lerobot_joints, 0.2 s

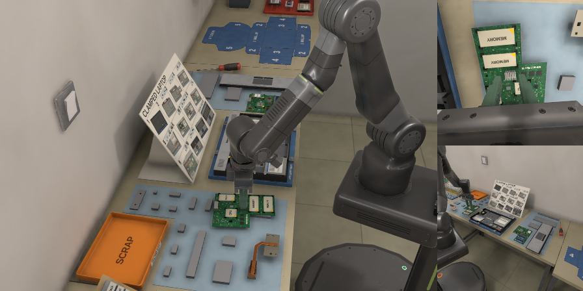R joints -52 37 99 0 44 27, 379 302 851, 0 -1 -100, -43 90 -1, 29. Torso joints 416. Base. Camera -28 1139 1744, 40 -69 -60, -87 -48 -2
{"j1.pos": -51.9, "j2.pos": 37.2, "j3.pos": 98.8, "j4.pos": -0.3, "j5.pos": 44.2, "j6.pos": 26.9, "grip.pos": 27, "t1.pos": 415.8, "forward.pos": 0.0, "left.pos": 0.0, "turn_left.pos": 0.0}

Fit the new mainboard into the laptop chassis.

{"j1.pos": -52.0, "j2.pos": 37.6, "j3.pos": 98.8, "j4.pos": 0.0, "j5.pos": 43.7, "j6.pos": 26.7, "grip.pos": 27, "t1.pos": 415.9, "forward.pos": -0.1, "left.pos": 0.2, "turn_left.pos": 0.0}
